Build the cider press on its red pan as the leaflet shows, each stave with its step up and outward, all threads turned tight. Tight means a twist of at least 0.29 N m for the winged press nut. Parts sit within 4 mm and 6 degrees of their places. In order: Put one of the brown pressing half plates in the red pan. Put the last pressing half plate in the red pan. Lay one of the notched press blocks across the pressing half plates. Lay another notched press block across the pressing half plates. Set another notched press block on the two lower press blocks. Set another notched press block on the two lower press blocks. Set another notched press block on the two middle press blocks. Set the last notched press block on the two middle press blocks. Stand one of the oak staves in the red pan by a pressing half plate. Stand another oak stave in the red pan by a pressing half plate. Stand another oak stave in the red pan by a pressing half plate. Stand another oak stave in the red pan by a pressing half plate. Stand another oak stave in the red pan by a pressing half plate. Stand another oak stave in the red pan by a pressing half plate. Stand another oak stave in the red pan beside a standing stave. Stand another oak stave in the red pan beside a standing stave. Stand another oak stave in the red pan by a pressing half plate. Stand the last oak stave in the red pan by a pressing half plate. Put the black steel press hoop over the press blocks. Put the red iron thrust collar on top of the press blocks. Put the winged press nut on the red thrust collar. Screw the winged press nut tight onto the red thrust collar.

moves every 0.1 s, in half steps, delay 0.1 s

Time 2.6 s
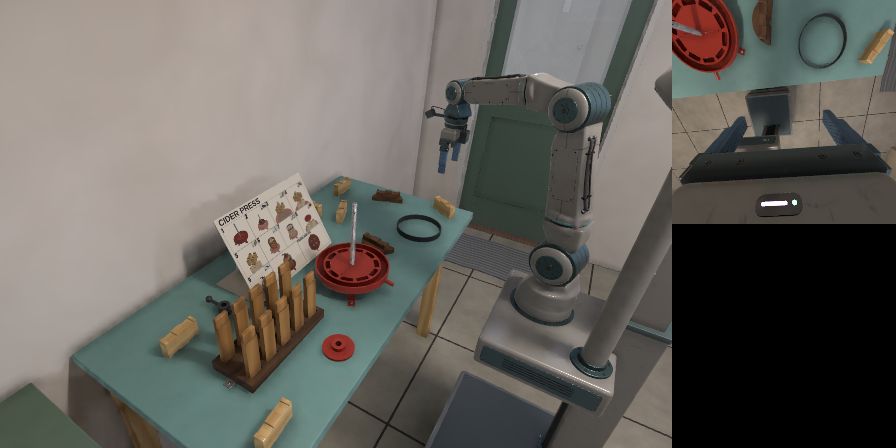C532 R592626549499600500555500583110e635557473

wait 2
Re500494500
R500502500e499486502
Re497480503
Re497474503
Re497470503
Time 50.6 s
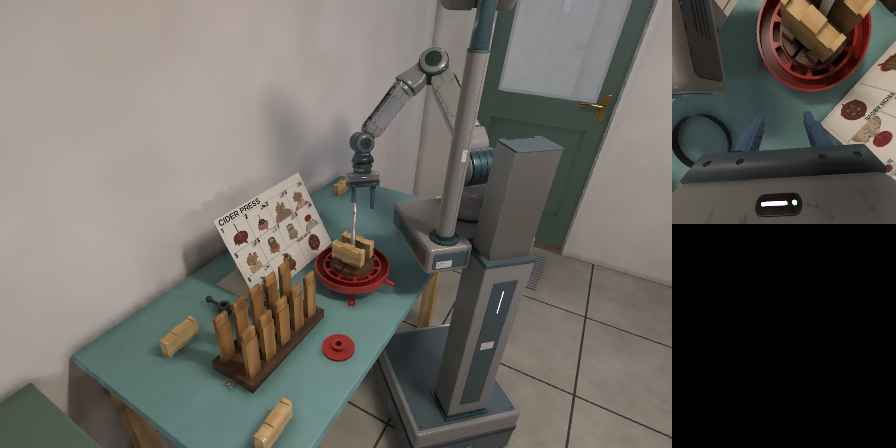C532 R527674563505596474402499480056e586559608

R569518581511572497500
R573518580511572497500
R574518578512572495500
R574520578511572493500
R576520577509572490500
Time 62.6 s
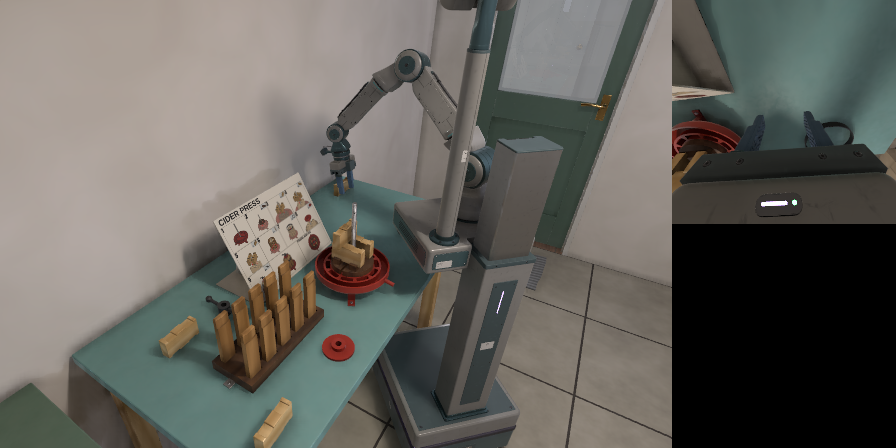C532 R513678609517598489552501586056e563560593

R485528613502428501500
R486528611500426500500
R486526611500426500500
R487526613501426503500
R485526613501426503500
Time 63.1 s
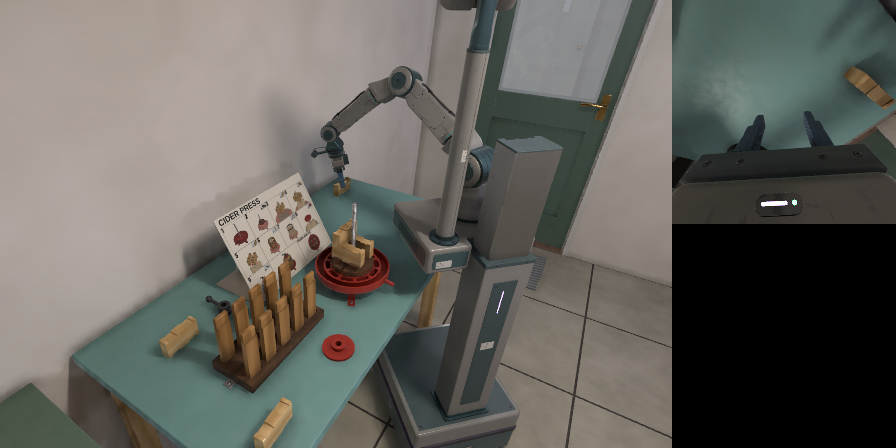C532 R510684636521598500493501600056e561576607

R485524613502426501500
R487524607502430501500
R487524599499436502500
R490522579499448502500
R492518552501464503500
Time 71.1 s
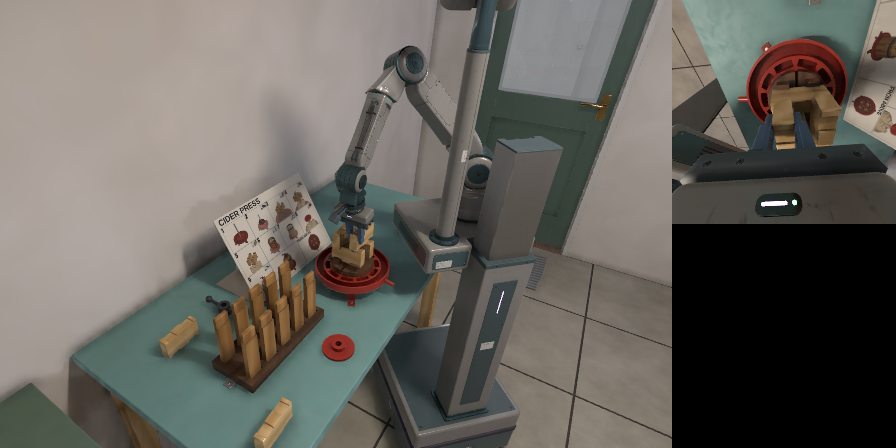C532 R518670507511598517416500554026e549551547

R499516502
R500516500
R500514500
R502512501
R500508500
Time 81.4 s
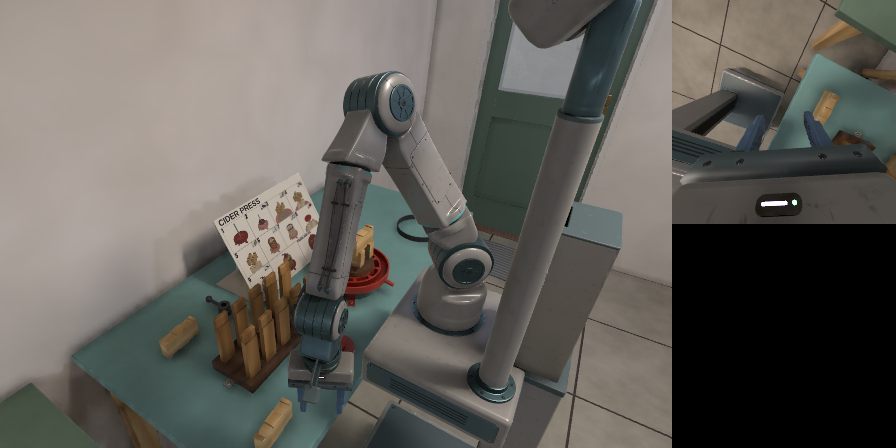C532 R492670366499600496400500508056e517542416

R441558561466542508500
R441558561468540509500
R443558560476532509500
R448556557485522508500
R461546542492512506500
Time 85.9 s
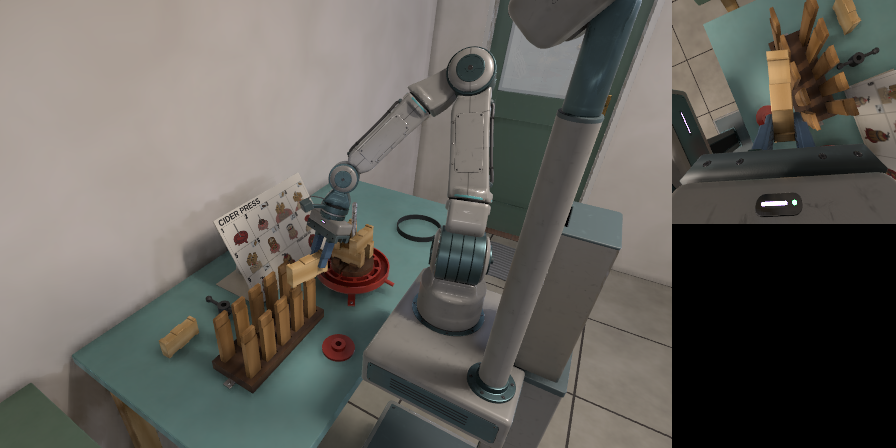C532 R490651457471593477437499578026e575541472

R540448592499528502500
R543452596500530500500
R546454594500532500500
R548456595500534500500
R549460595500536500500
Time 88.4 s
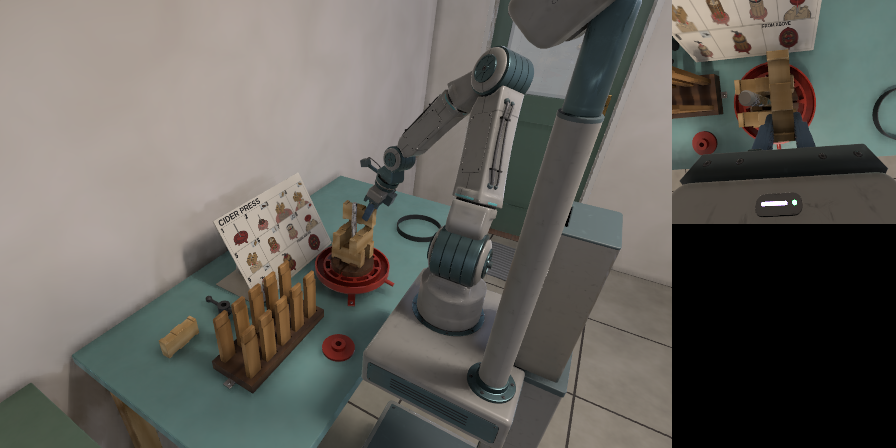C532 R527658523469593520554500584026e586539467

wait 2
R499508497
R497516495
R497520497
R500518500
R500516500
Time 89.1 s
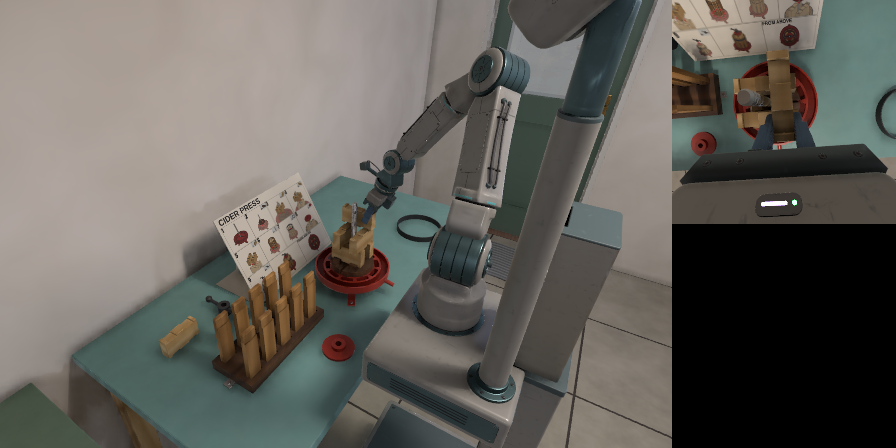C532 R526661522469593520554500584026e585540469

R500514500
R500508500
hold
hold
R500504500
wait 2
R500504500500500500511
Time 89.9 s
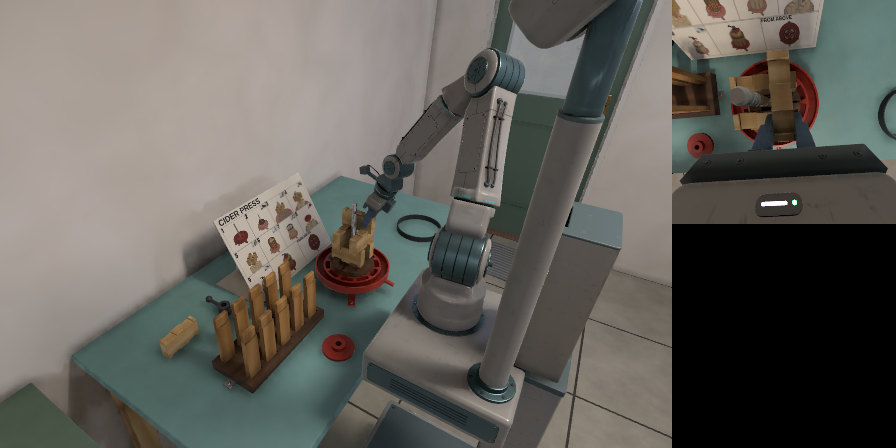C532 R526663522469593521554500584026e584541471

hold
hold
hold
R503490497
R509472492
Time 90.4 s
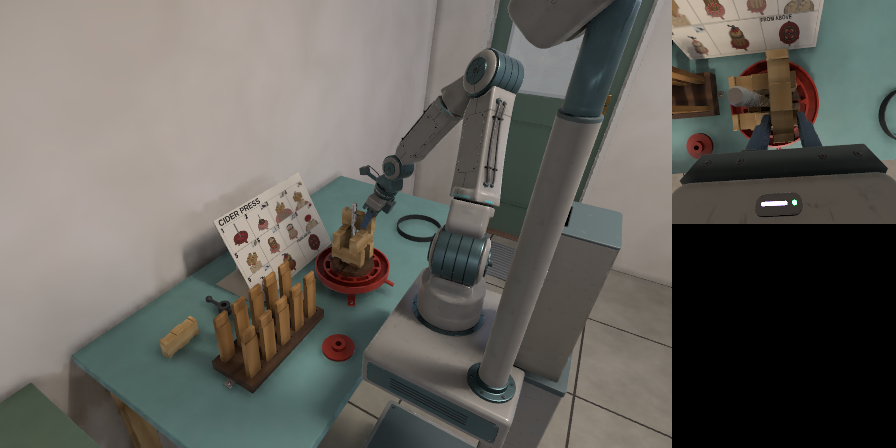C532 R526664522469593521554500584037e583541471

R514456490500502500500
R517446486498504499500
R504448474497514497500
R482456459492530491500
R457468444488542486500e415466437
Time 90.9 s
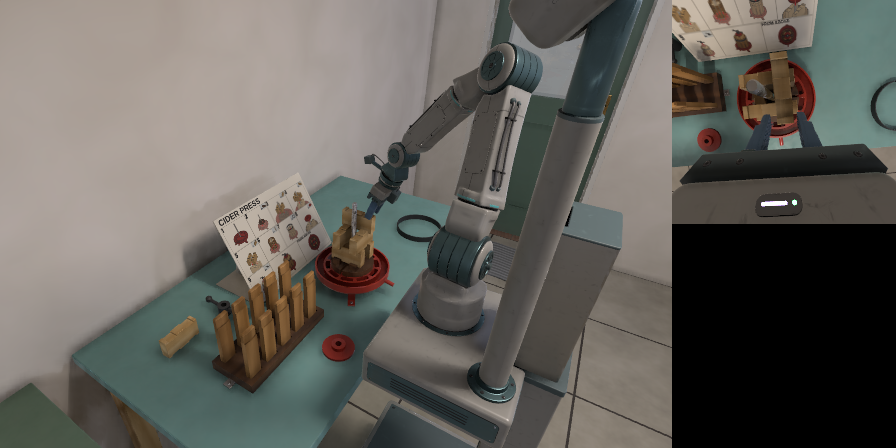C532 R529653519471593521558500581037e586536459

R435478440486550485500e423480459
R426490441485552487519e440494489
R415498444482552490500e451504522
R405506449483548493500e451514547
R401514454485544493500e447522561
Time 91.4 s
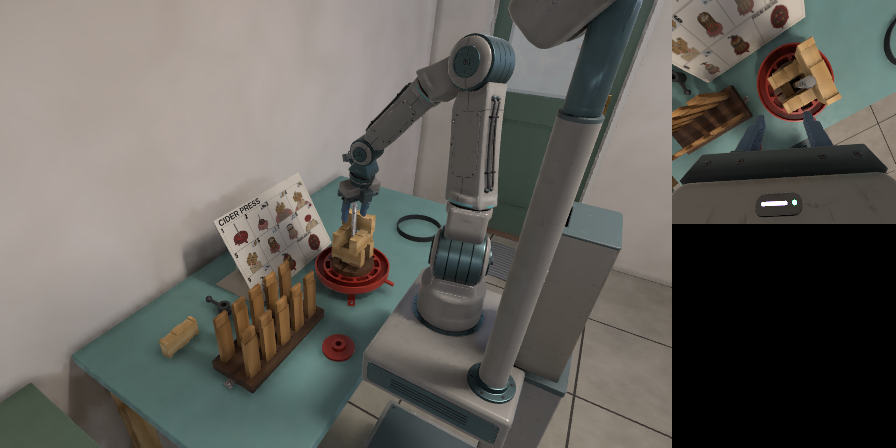C532 R512648503491598517588500548056e567531451

R398520457485540495500
R396524458487536496500
R396528463488532498500
R396530465490528499500
R398532465489526501500
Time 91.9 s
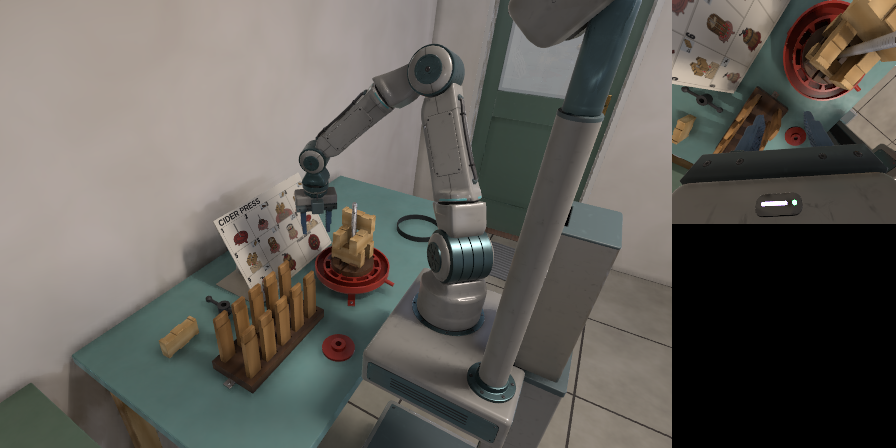C532 R484653492500600506599500514056e550539467

R398536465491524501500e423552538
R399538468491522501500
R399540468493520502500
R400542466493520502500
R398542463493520502500
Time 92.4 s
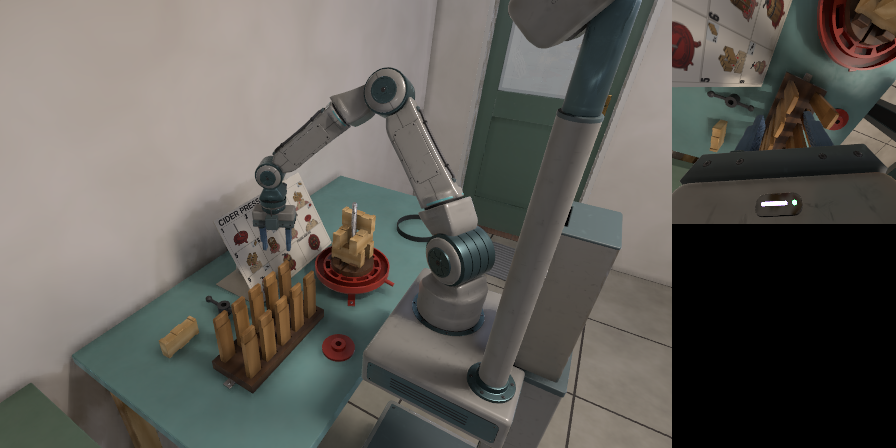C532 R457663483500600497600500492056e528553476

R400544464493520502500
R403546463493518502500e425566497
R403546461492518504500e430570497
R405546461494520505500e431570486
R406548460494520505500e431572478
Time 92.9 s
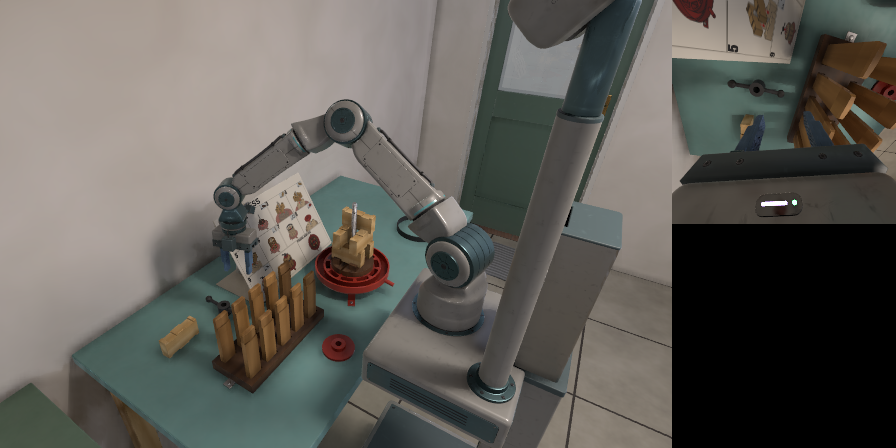C532 R430675473498599490597499474056e506571476

R407550456494520505500e435574473
R410550454494520505500
R412550453494520506500
R423546457494518506500
R445536468494514505500
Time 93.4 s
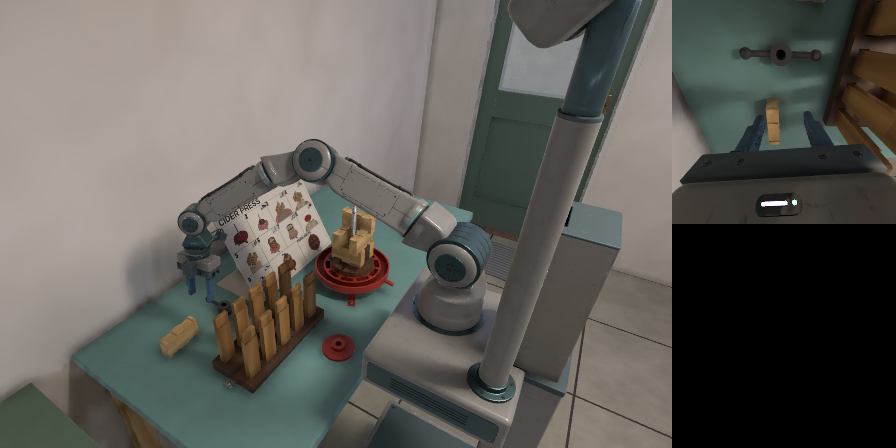C532 R408687462494599485591499458056e488592468

R468530481497508503500
R487530494
R496528499
R499518502
hold
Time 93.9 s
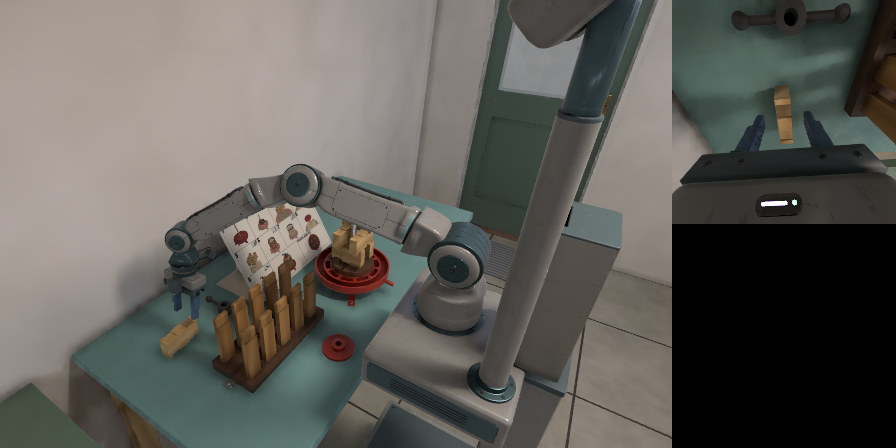C532 R397698456491598483587500450056e482603463

hold
hold
hold
R500512500
R500528500
R500544500500502500500
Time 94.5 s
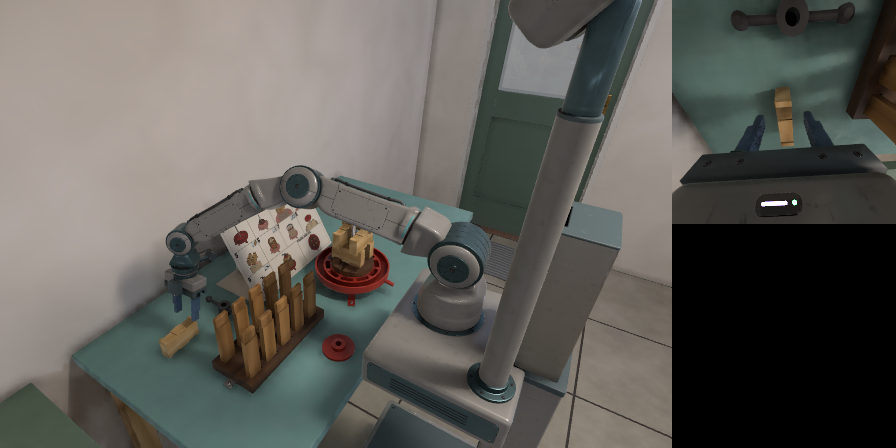C532 R397699456490598483587500450056e482604463

R500550500
R500544500
R500532500
R500516500
R503506499500500500460
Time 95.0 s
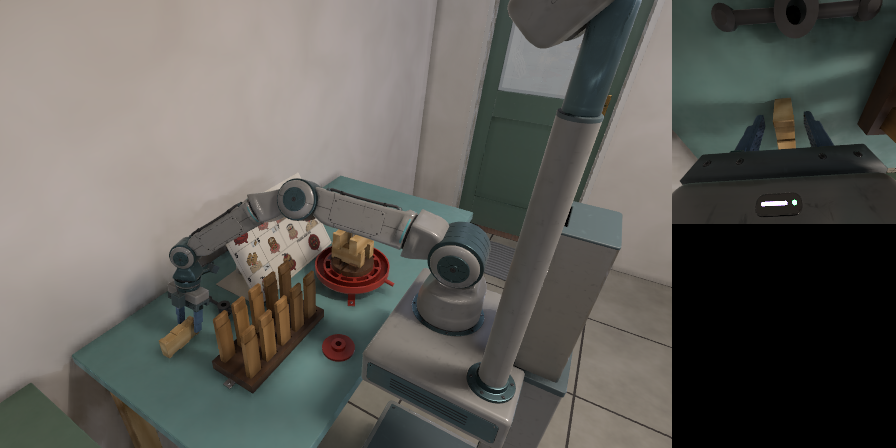C532 R397710456490598483586500450056e480612463

R500500500500500500460e502506507
R499500502500500500460
R500500500500500500490
R500496500500500500490
R500484500500500500490
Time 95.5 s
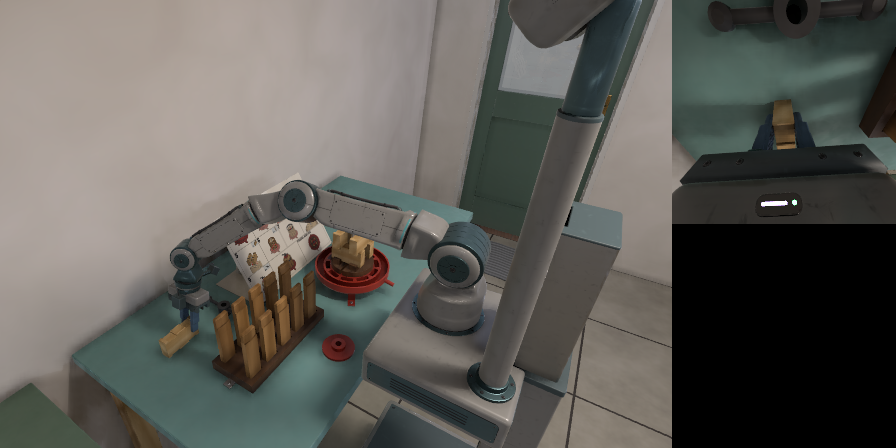C532 R397711456490598483586500450026e481613463

R502468501
R508462507
R519460514500498500500
R537450529500496500500
R552438540498494499500
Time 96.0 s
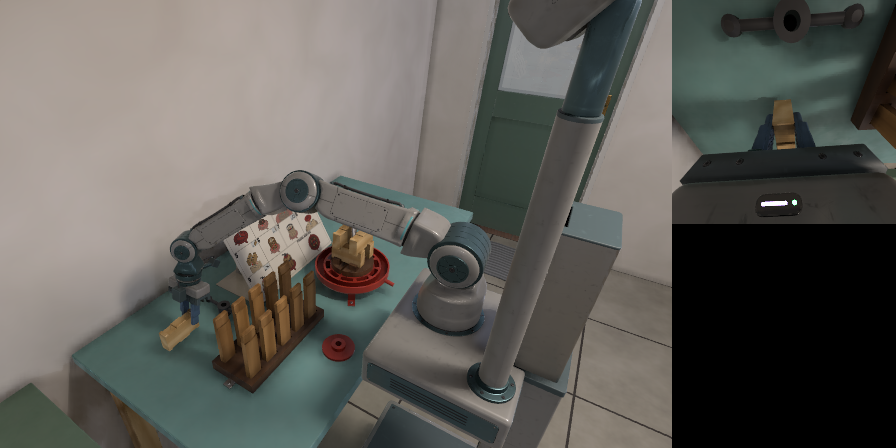C532 R399704457490598483587500450026e483606465

R562430549498494499500
R566428550498494499500
R568428549498492499500e563426541
R571428548500490500500e566434542
R572430550500488500500
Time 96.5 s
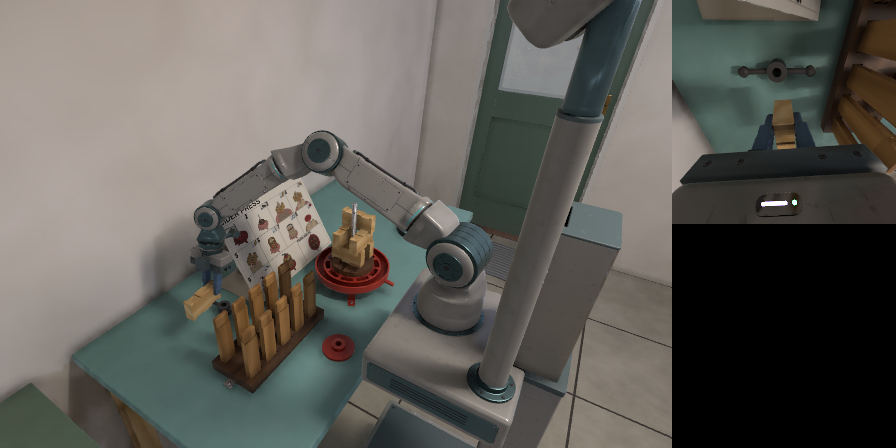C532 R415686469491598482590500455026e497585476

R575432549498486499500
R575434547498484499500
R578438546499480497500
R582442547499474497500
R585446548498468499500e576462524
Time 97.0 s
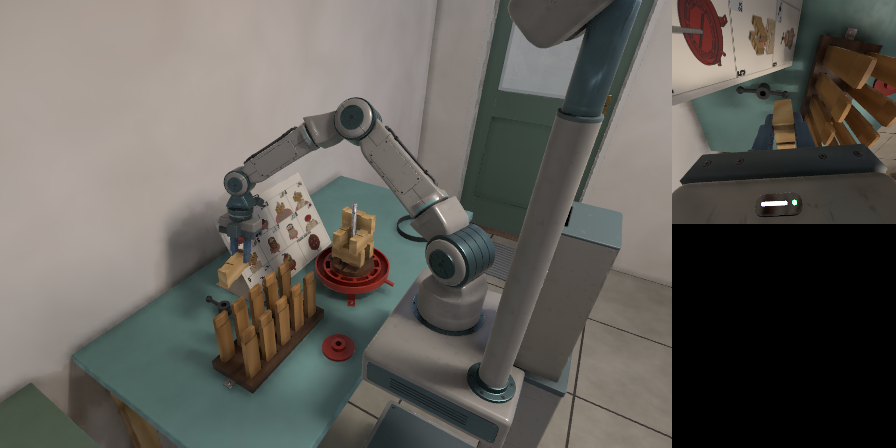C532 R436668482493598481595500468026e516569484

R589450549500464500500e577468522
R592456548500458500500e576472520
R594464547498452499500
R596472549498448499500
R599478550498442499500
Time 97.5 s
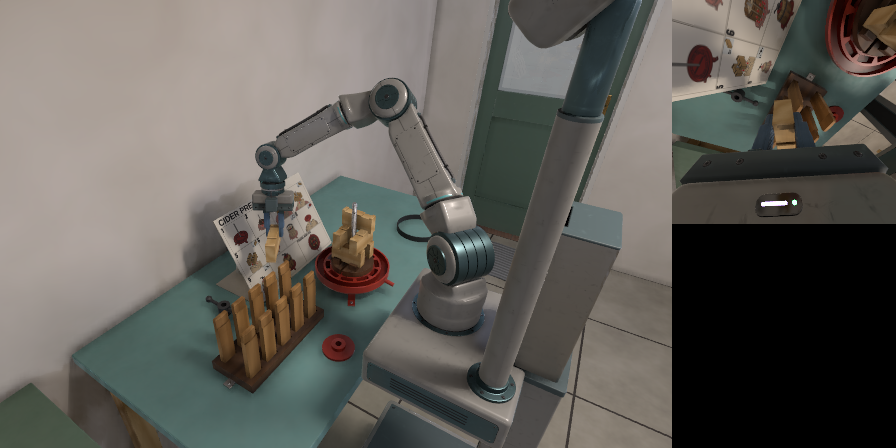C532 R460656495500598480600501504026e536560489

R599482550500438500500e569490514
R599486552500438500500e567494513
R599490552501438498500e566496510
R597494552499438497500
R589498549498440499500
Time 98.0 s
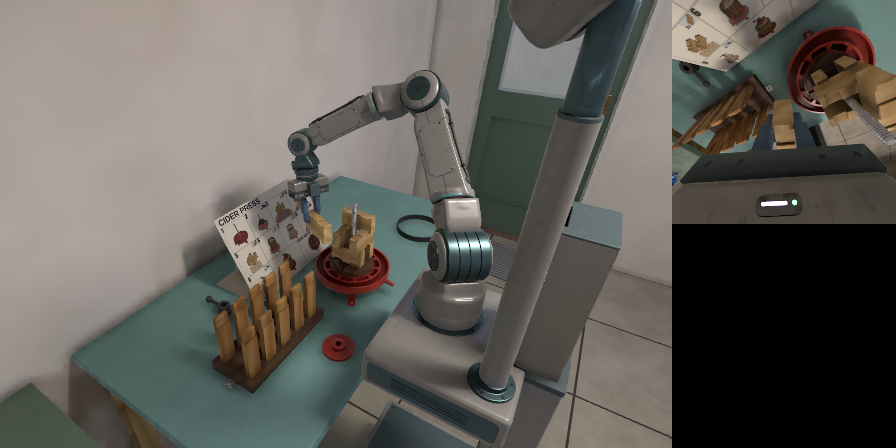C532 R487652509511598484582500557026e555556492

R573502542500452500500
R552504529500466500500
R527512515501482498500
R510522507501492498500
R503526503
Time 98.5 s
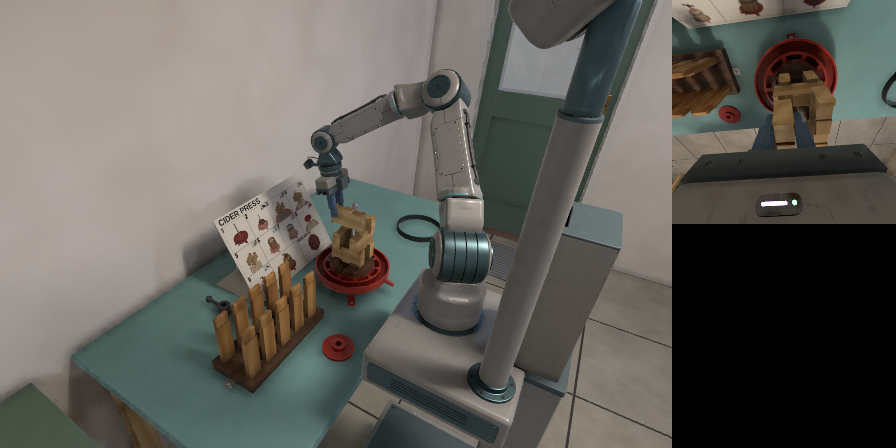C532 R504653518516598489555500583026e566556493

R502524501
R500514500
R500506500e504508508
hold
hold
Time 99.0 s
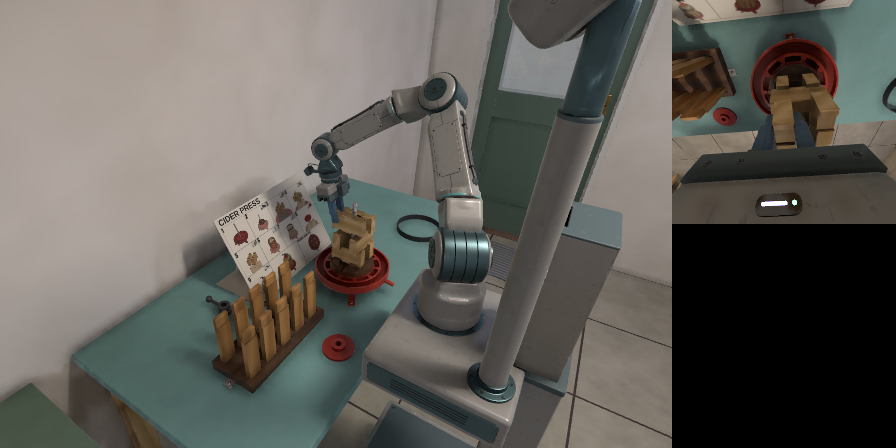C532 R504658518517598489554500584026e565559495

hold
hold
hold
R500506500
R500514500
R501518498
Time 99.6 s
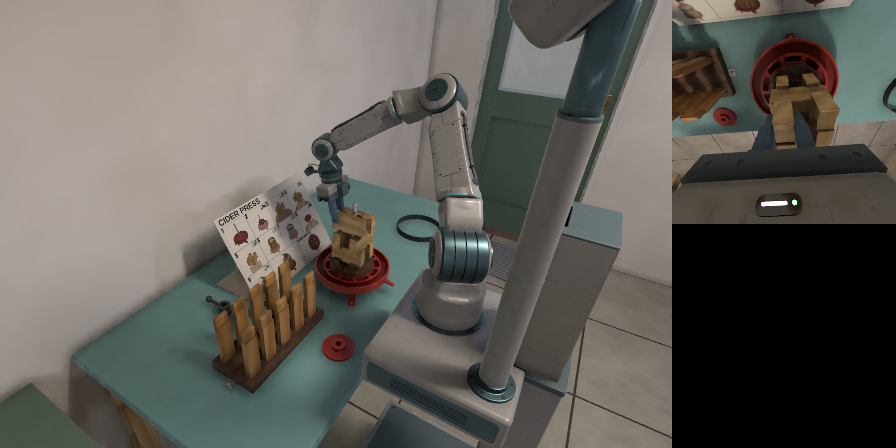C532 R504658519517598489554500584026e565559495

R501516498
R500516500
R500514500
R500508500
R500504500
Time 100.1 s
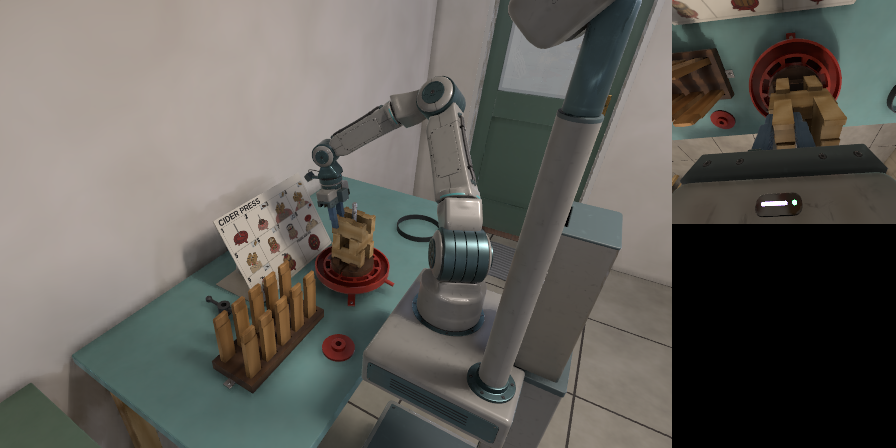C532 R504663518517598489554500584026e564561497

hold
hold
hold
R500506500500500500511
hold
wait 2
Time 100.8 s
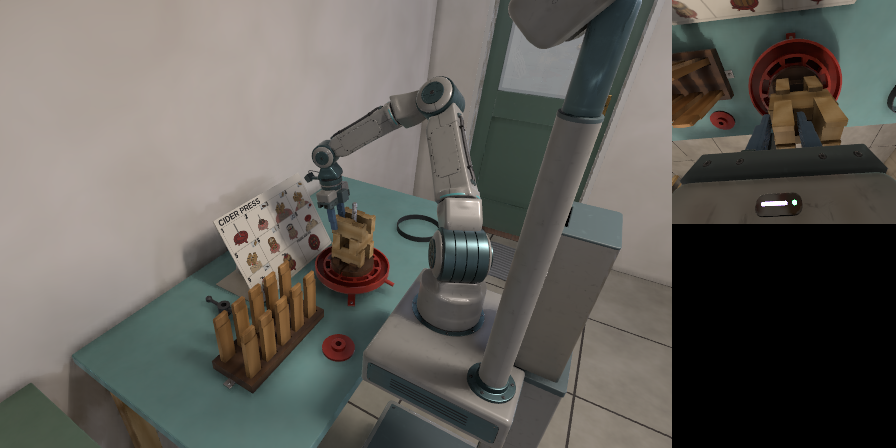C532 R504664518517598490554500584037e564561497

R497488501
R495472503
R494458505
R492452504
R487454494e504484487
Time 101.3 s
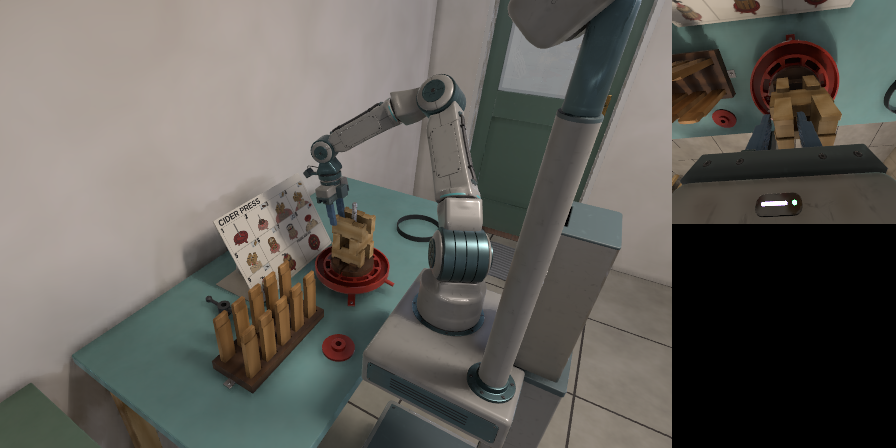C532 R503659519517598490554500584037e564559495

R481460473499500502500
R473470445501500504500
R464482421504500508500
R460504408506500508515e486470466
R463528404507500511500e481480475
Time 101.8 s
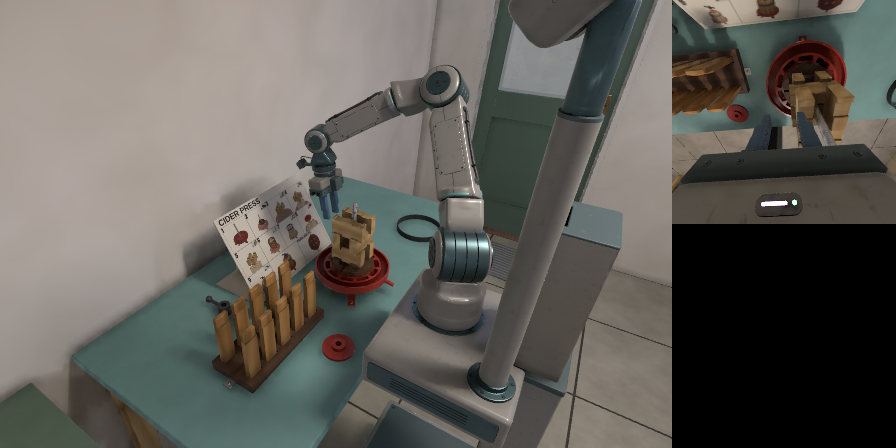C532 R497649509513599491554500584037e563552488

R466544407507500511500e474486481
R468548408507500511500
R466546409505500510500
R465540411505500510500
R469530425503500509500e459496483
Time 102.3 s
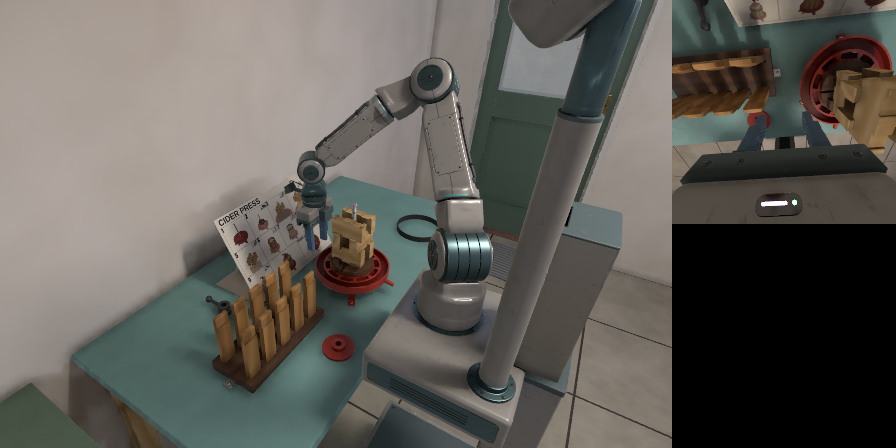C532 R488660484505600498554499584052e554548482

R481522448502500507500e470500490
R490524472e475506498
R495530488e477512507
R499526497e484512510
R500514500e492506506
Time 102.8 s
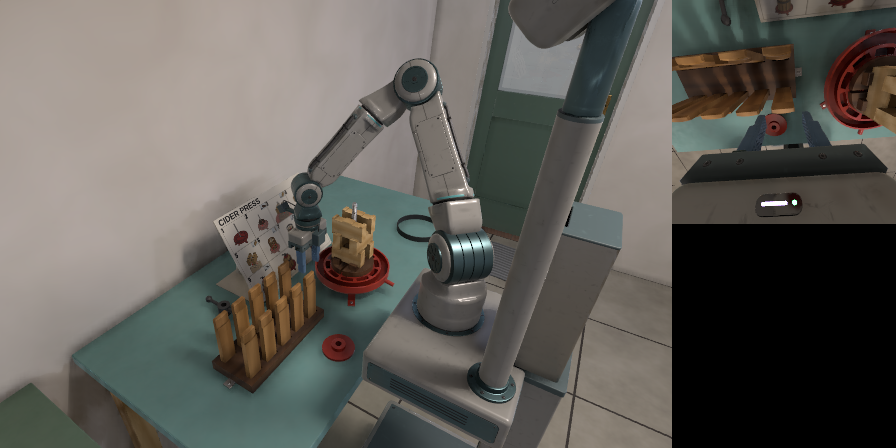C532 R483668471500600500554500584052e546549480

R502504501e497502501
hold
hold
R501512498
R501524498
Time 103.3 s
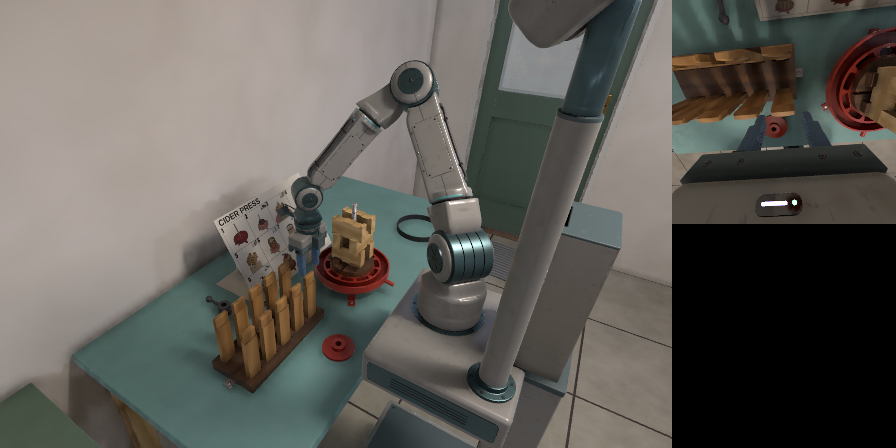C532 R483670471500600500554500584052e545549481

R501538498
R501546498
R501540498e475522513
R500528500e484518512
R501514503
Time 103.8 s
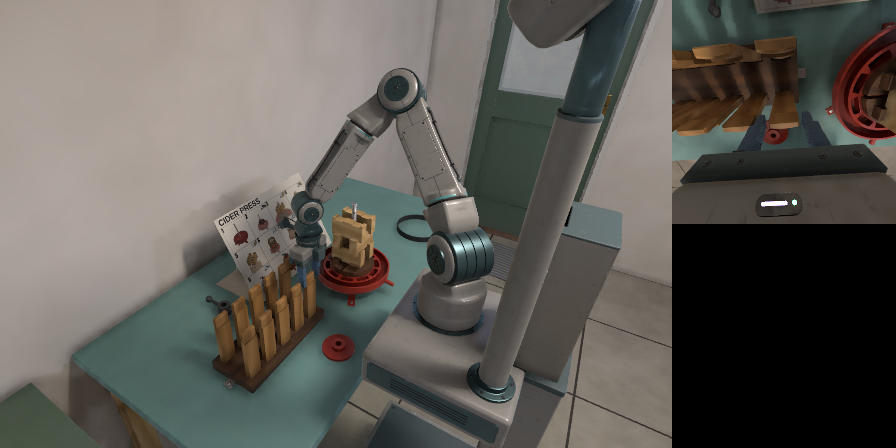C532 R483680471500600500554500584052e538554484

R500506500500500500460
R500500500502500501460
R500500500502500501460
R500500500500500500490
R500496500498500499490
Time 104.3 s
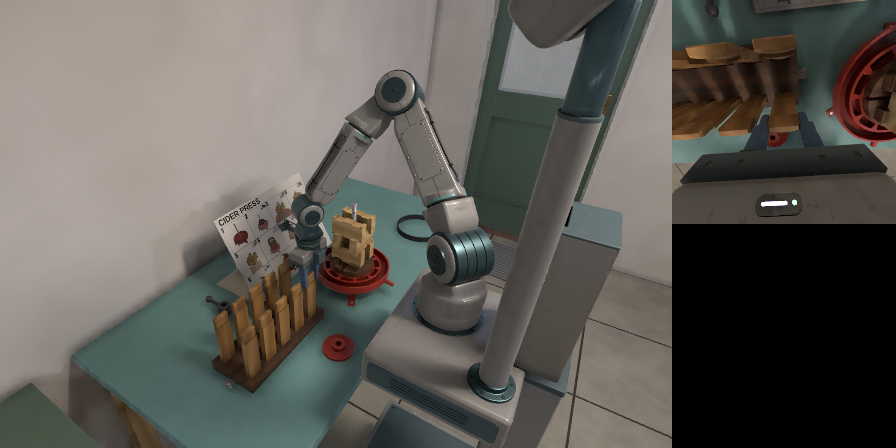C532 R483681471500600500554500584040e537555484

R499482502500500500490
R502464501
R503454499
R505454504500502500500
R519460514500510500500
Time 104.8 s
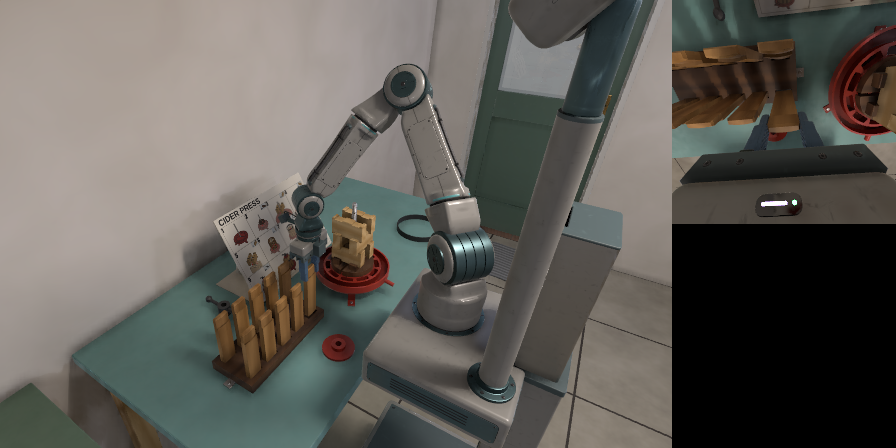C532 R483675471500600500554500584040e541551482

R540464525500518500500e555474486
R564462535500530500500
R583460541498540499500
R594464542498544499500
R597470544500546500500
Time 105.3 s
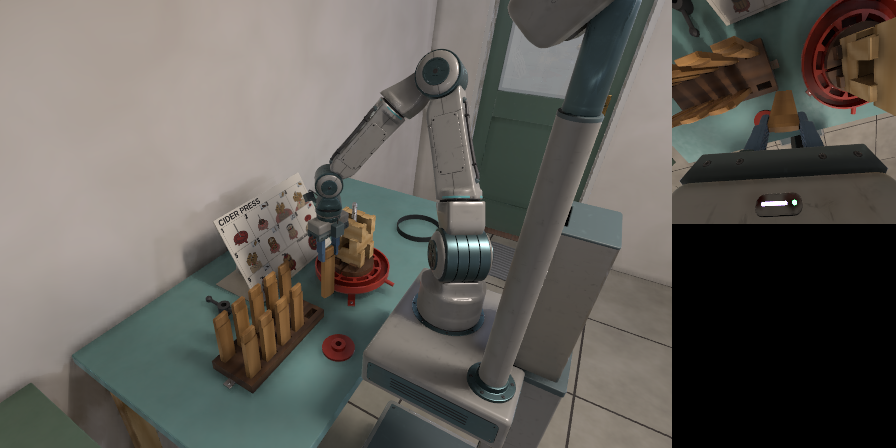C532 R499663479499600500574501567040e557542475

R594478549501546498500e562472450
R589484558501540498500e553484466
R571492569500528500500e542498492
R551500571500518500500e531508514
R527510553
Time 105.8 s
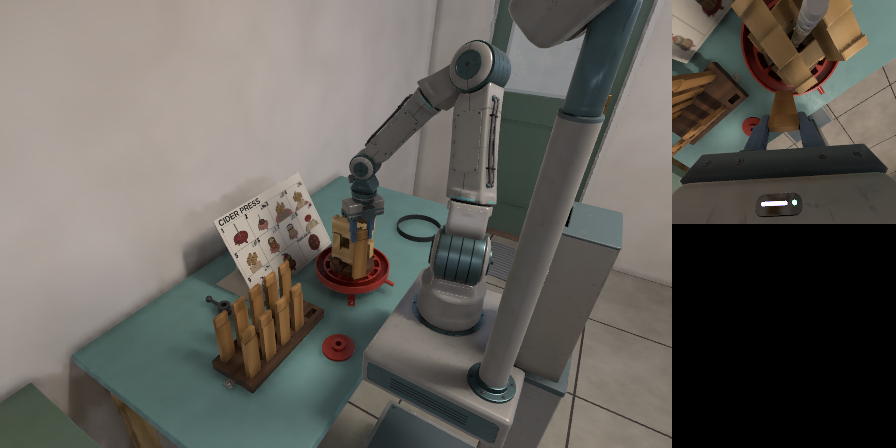C532 R521659495499600500592501538040e573536464

R512518529501502498500
R501522511
R499524504
R499516502
hold
